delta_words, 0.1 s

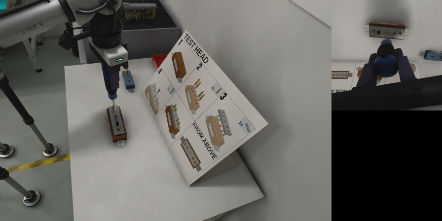R -99 393 414, 1 100 -1, -60 1 80, 31. Camera 617, 10 77 63, 99 -13 0

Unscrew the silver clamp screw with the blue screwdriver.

R right 2 down 4 near 1 ccw 31 close 9
